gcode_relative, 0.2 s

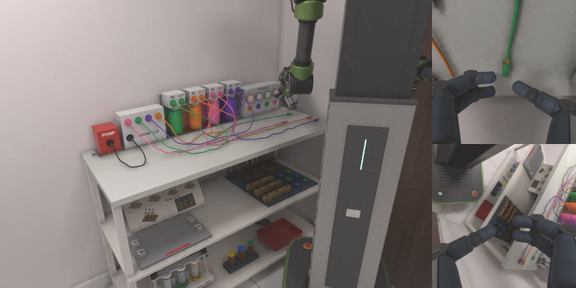R 169 -97 150, -13 63 -77, -11 76 64, 22, tips 0 -20 129, 12 19 131, -12 19 130. L 579 306 44, 15 -23 -96, 76 65 -4, 22, tips 0 20 130, 12 -19 130, -12 -19 131. Base. Camera -1202 175 591, 87 29 -40, 30 -95 -4

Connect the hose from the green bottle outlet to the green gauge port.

T1 G91 G1 X0.0 Y0.0 Z0.0 A0.0 B0.0 C0.0 S21.7
T2 G91 G1 X0.7 Y1.1 Z-5.9 A0.0 B0.0 C0.0 S22.1
